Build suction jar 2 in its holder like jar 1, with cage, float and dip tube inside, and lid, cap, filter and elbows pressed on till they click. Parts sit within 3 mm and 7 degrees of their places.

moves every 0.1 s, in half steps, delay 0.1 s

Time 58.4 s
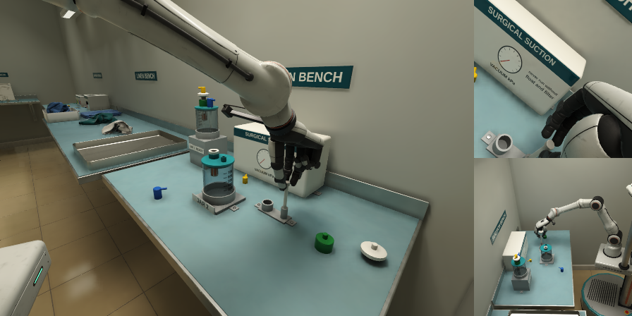C521 R534566382505600505565493575015t521549676i534586678m509585678r486557594l470555584e424465313

Rt500503500i500496500m500495500
Rt500504500i500496500m500495500
Rt500499500i500495500m500495500
Rt500502499i499499499m500499499
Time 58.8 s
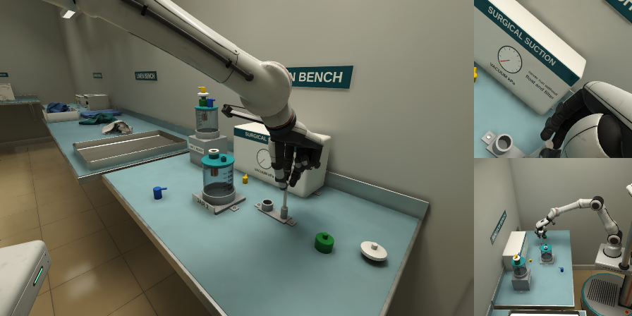C521 R534566382505600505565493575009t521551677i534582678m509581678r486557594l470555584e424465313

Rt501509497i499498499m499498498r500500497l501501498
Rt501516495i499497498m499496497r500500496l501501496
Ri499494498r500500496
R499482498i498492498m500494498r500500496l501501496
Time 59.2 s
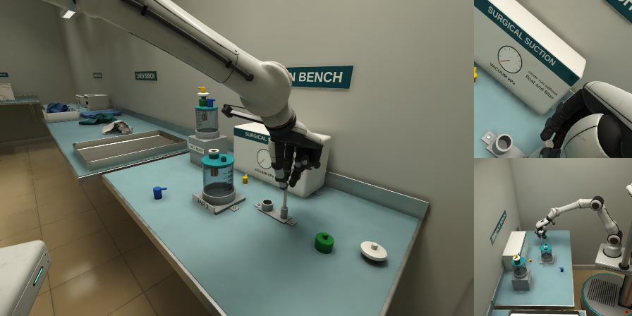C521 R534566382505600505565493575005t522553676i534582678m509579677r486557591l470556582e424465313

R499456498r500500496l501501497
R489428502i498492497m500495498r500501496l501501497
R471408511500498500500r500501496l500501497
R452400521500494500500
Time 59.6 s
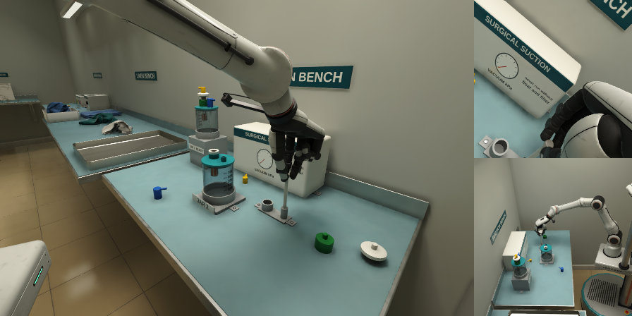C521 R533558382505600505565493575005t521554676i534581678m509578677r486557586l470557578e421463312

R434406530500492500500r500501496l500501497
R424414536501492502500
R418420539499490503500r500501497l500501497
R414422540499490503500r499502498
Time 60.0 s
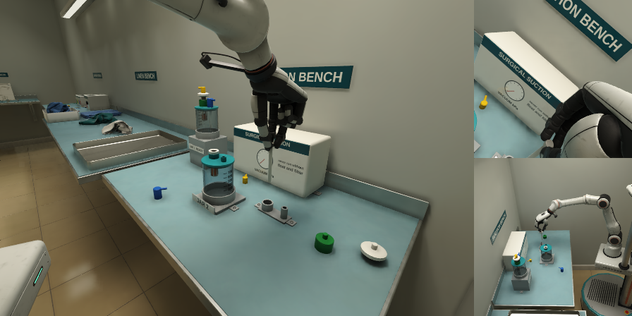C521 R520538389506600506562492578004t521554676i534581678m509578677r486559582l469558574e409457309

R411426539499490503500
R410430540501490502500
R409436543501488502500
R419456537499490503500
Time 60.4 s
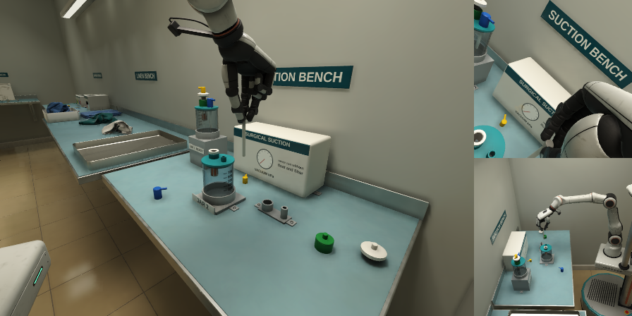C521 R502522398505600506556492582004t521554676i534581678m509578677r486560580l469559572e398454306

R445484525499492503500
R469502515
R489506505
hold
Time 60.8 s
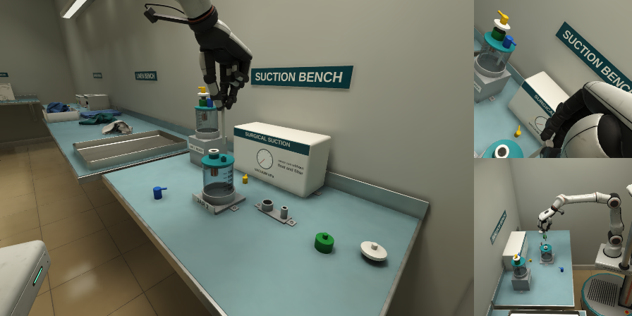C521 R489517404504600506551493585004t521554676i534581678m509578677r486560580l469559572e393453304

hold
hold
R498498497
R498500497
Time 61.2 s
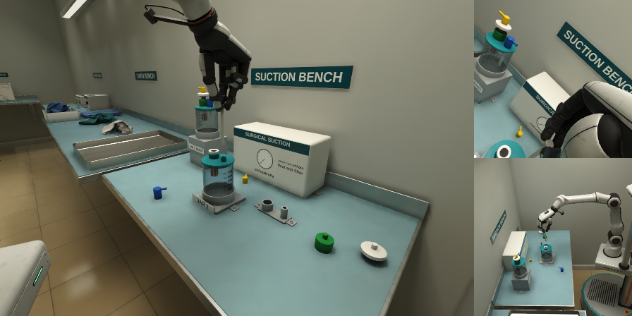C521 R489517404504600506551493586004t521554676i534581678m509578677r486560580l469559572e393453304

R498510497
R500522496502500499500
R500530496
R500530496
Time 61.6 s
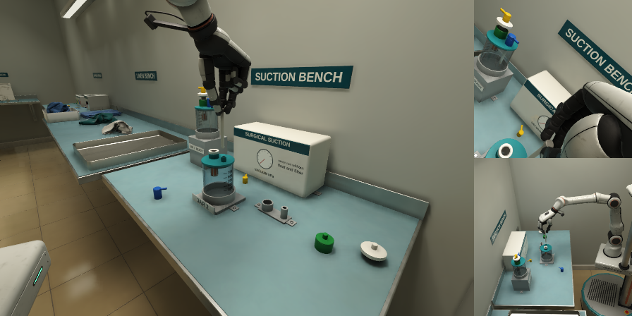C521 R489521404504600507551492586004t521554676i534581678m509578677r486560580l469559572e393453304

R499524498
R498522497
R498518497502500499500
R499514498
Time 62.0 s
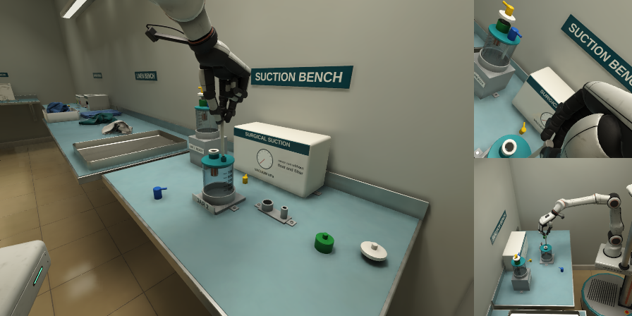C521 R489526404504600507551492586004t521554676i534581678m509578677r486560580l469559572e393453304

R499506498
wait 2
Rt500506498i499496499m500498499
Rt500501500i500499500m500499500
Rt500499500i500501500m500501500
Rt500498500i500502500m500502500
Rt500498500i500502500m500503500
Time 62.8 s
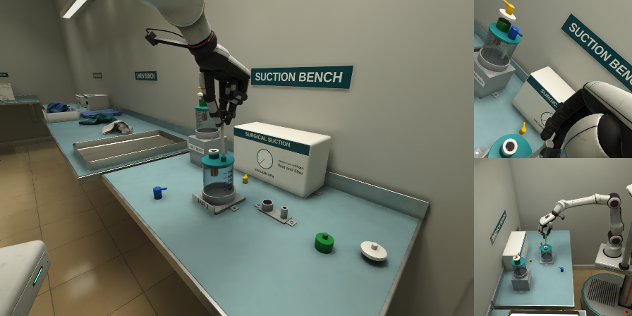C521 R489527404504600507551491585007t521552676i534582678m509578677r486560580l469559572e393453304

Rt500498500i500503500m500503500
Rt500495500i500504500m500507500r500499502l501498504
Ri500503500r500497509l500498505
Rm500504501r500498508l501497505
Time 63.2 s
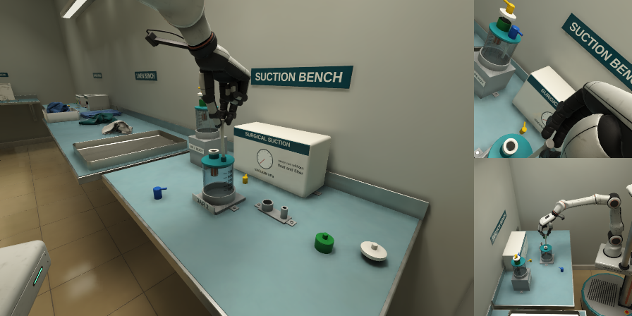C521 R489528404504600507551492585016t521548676i534587678m509585677r486559582l469558574e393453304

Rm500502501r500499504l501499506
R500492496r500500503
R500478496r500500503l500501504
R499470498r500500503l500500503
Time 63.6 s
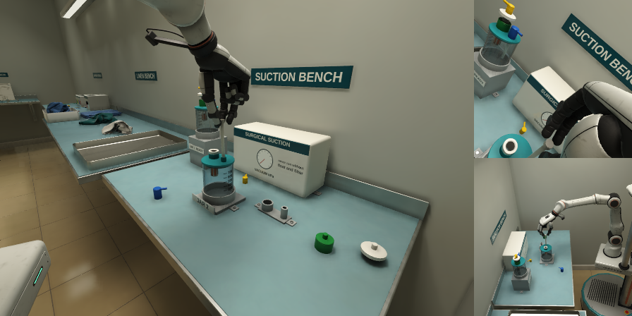C521 R489527404504600507551492585020t521546676i534587678m509588678r486557589l470556581e393453304

R499470498r500500503
R499478498r500500503
Rt500499501l501499501
hold
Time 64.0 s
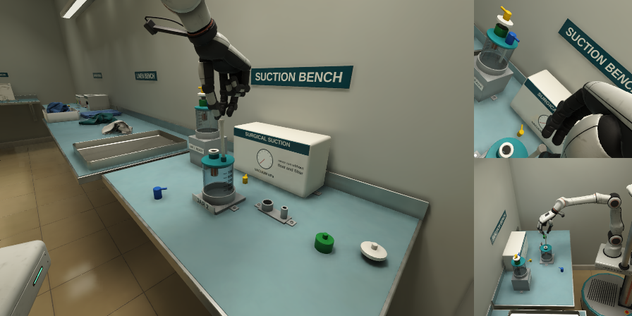C521 R489522404504600507551491585020t521546676i534587678m509588678r486557593l469556584e392453304

hold
R498498497
Rt500506500i500495500m500495500
hold
Rt500506500i500495500m500495500
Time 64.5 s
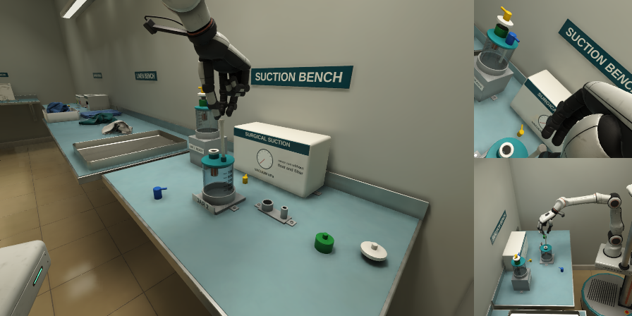C521 R489522404504600507551491585016t521548677i534585678m509585678r486557594l470555584e392453304

Rt500506500i500495500m500495500
Rt500506500i500495500m500495500
Rt500506500i500494500m500494500
Rt500505500i500494500m500494500
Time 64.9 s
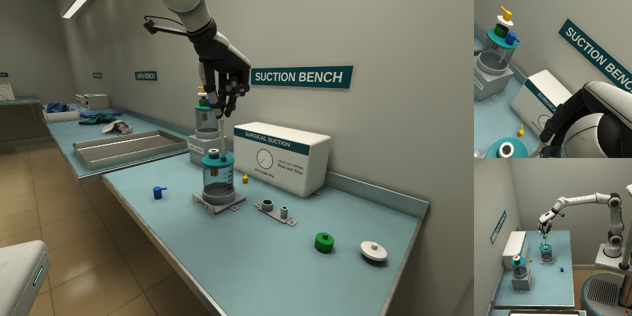C521 R489522404504600507551491585002t521555677i534578678m509579678r486557594l470555584e392453304

Rt500504498i499498499m500498499
R501504497t502516494i498492497m500493496r500500497l500501498
R500516496t503528489i497487495m499487494r500500496l501500496
R500526496t504530487i497485494m499486493r500500496l501501496
